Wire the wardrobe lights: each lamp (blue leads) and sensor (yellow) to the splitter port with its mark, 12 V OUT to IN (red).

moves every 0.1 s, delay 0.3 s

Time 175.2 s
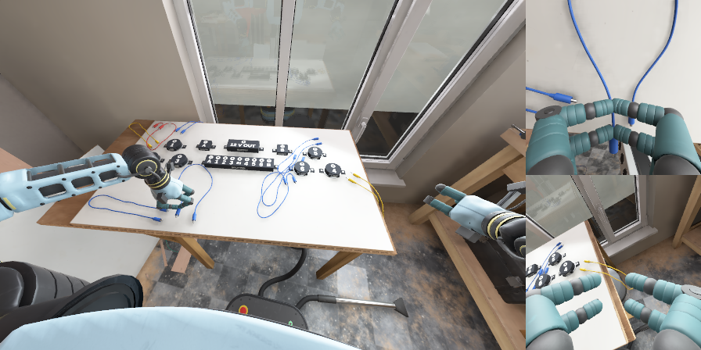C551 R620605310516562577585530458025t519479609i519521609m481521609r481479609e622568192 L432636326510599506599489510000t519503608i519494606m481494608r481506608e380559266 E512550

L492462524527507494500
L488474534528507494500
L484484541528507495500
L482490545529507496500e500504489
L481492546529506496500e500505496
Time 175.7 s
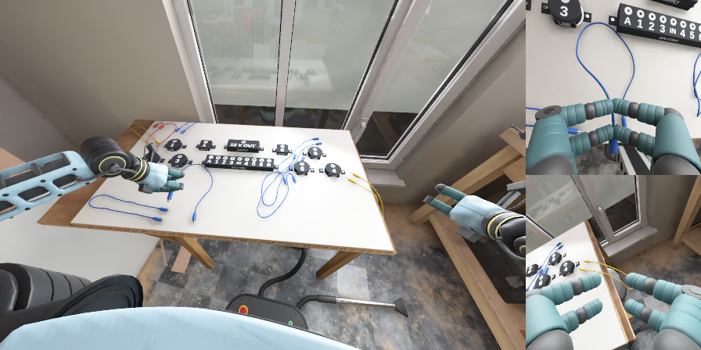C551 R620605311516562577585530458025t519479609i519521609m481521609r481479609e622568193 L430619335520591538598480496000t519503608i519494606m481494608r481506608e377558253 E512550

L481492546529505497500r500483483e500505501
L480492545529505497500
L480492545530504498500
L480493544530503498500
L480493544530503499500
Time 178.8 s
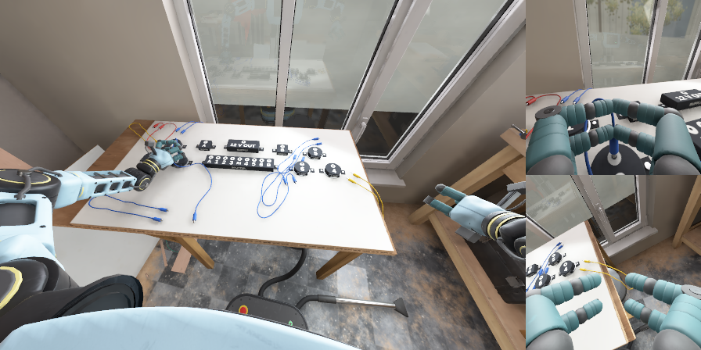C551 R620605310516562577585530458025t519479609i519521609m481521609r481479609e622568192 L411628395535505593593500464000t519503608i519494606m481494608r481506608e394571289 E512550

L498503493
L497503493
hold
hold
hold
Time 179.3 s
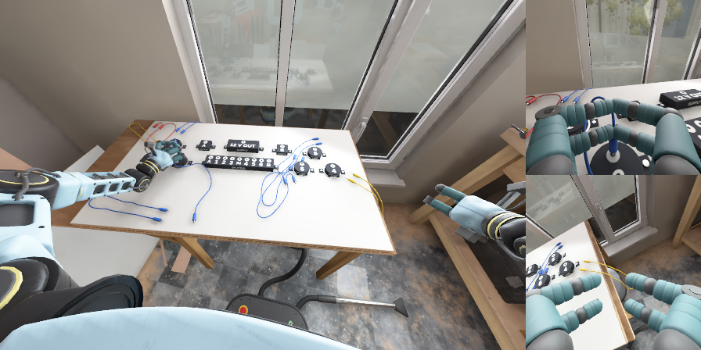C551 R620605310516562577585530458025t519479609i519521609m481521609r481479609e622568192 L411628394535505593594500465000t519503608i519494606m481494608r481506608e393571289 E512550

hold
L498505496
L497507496
L497509497r500482482
L498511497
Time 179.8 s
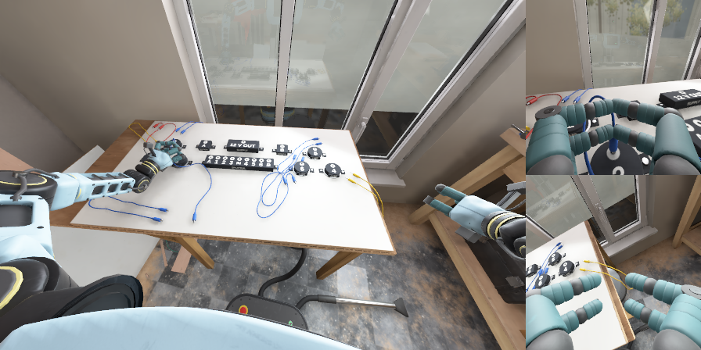C551 R620605310516562577585530458025t519479609i519521609m481521609r481479609e622568192 L411628393535504593594500465000t519503608i519494606m481494608r481506608e393571288 E512550

L498514497499500501500
L498516497
hold
Lm500518482
hold
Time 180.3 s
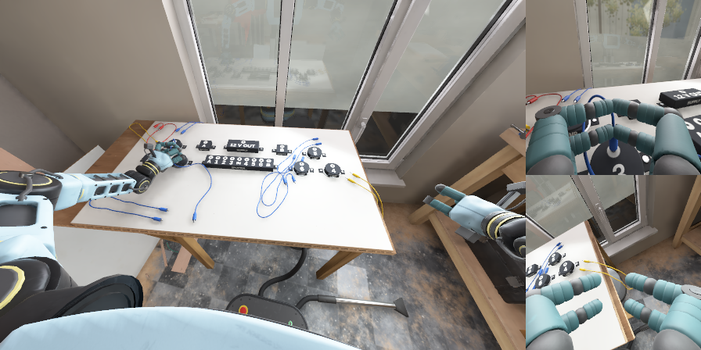C551 R620605311516562577585531458025t519479609i519521609m481521609r481479609e621568193 L410629394535504593594500465000t519503608i519494606m481494609r481506609e394573290 E512550

hold
L498506499
L498502499
L498501499
hold
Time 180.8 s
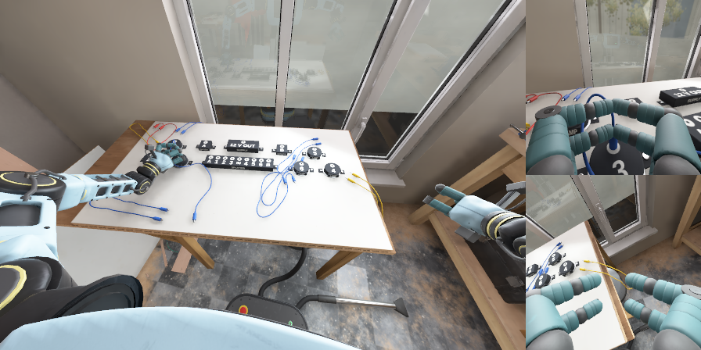C551 R620605311516562577585531458025t519479609i519521609m481521609r481479609e621568194 L410630394535504593594500465000t519503608i519494606m481494609r481506609e394573290 E512550

hold
hold
L498500498
L498499499
Lt500493492i500511491m500512487r500488487
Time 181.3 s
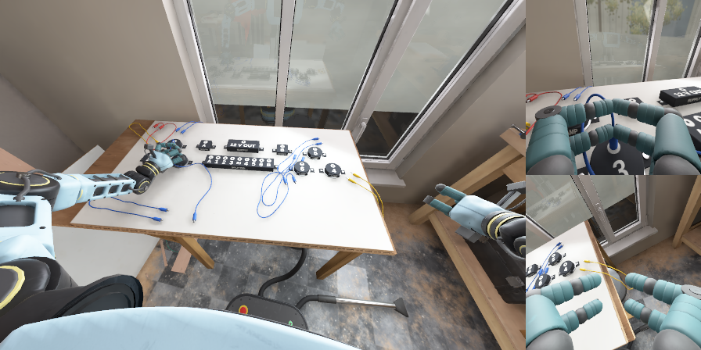C551 R620605311516562577585530458025t519479609i519521609m481521609r481479609e622568193 L410630393535505593594500465000t519503608i519494606m481494609r481506609e393572289 E512550

Lt500504498i500501499m500501496r500499496
Lt500511501i500492503m500492500r500508500
Lt500511501i500491503m500490501r500509501
Lm500490502r500509502
Lt500503500m500495501r500505501
L501499499m500499500r500501500
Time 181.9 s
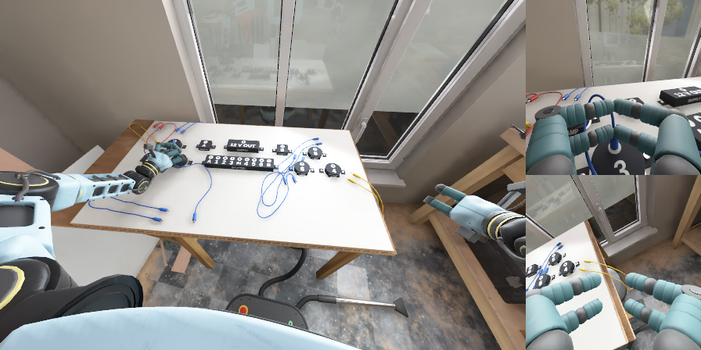C551 R620605310516562577585530458025t519479609i519521609m481521609r481479609e622568192 L410630392535505593594500465002t519510608i519491607m481491607r481509608e393571288 E512550

L500499498t500503500i500496501m500498500r500503500
L499499495r500502500
L497498491t500506500i500494500m500495500r500505500
L495496484t500504500
L492494477i500497500
